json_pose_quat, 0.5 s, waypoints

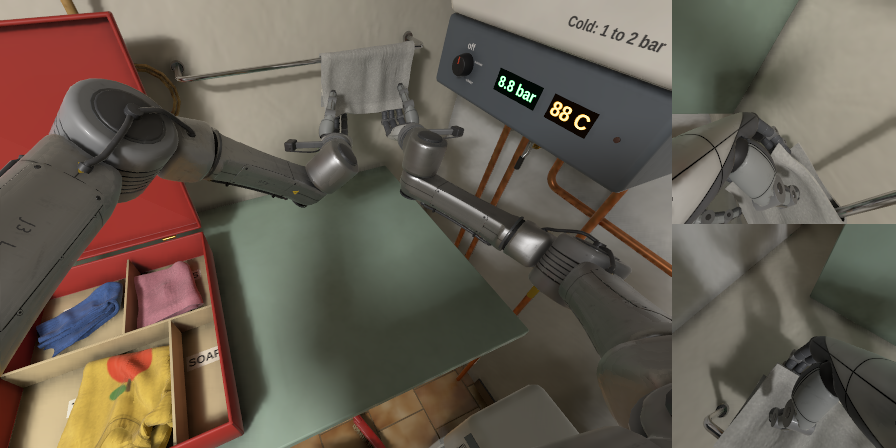R 869 -332 301, 85 -2 53, 53 -1 -85, 42, tips 14 21 134, 25 79 135, 7 80 135, -11 79 131. L 832 -152 312, 84 -21 50, -48 13 87, 43, tips 13 -19 134, 25 -78 136, 7 -78 135, -11 -79 132. Base. Head -12 46. Camera 137 -19 646, 68 -14 -72, -20 -98 0
{"right": {"position": [0.869, -0.332, 0.301], "rotation": [0.610, -0.338, 0.348, -0.626], "gripper": 0.042, "thumb": [0.014, 0.021, 0.134], "index": [0.025, 0.079, 0.135], "middle": [0.007, 0.080, 0.135], "ring": [-0.011, 0.079, 0.131]}, "left": {"position": [0.832, -0.152, 0.312], "rotation": [0.685, 0.394, 0.308, 0.530], "gripper": 0.043, "thumb": [0.013, -0.019, 0.134], "index": [0.025, -0.078, 0.136], "middle": [0.007, -0.078, 0.135], "ring": [-0.011, -0.079, 0.132]}, "base": [0.000, 0.000, 0.000], "head": [-0.202, 0.801]}

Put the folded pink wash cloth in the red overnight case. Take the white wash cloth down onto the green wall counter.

{"right": {"position": [0.873, -0.332, 0.295], "gripper": 0.029, "thumb": [0.015, 0.027, 0.134], "index": [0.025, 0.072, 0.135], "middle": [0.007, 0.071, 0.135], "ring": [-0.011, 0.071, 0.131]}, "left": {"position": [0.836, -0.153, 0.306], "rotation": [0.685, 0.395, 0.308, 0.530], "gripper": 0.028, "thumb": [0.015, -0.028, 0.134], "index": [0.025, -0.071, 0.136], "middle": [0.007, -0.071, 0.135], "ring": [-0.011, -0.071, 0.132]}}
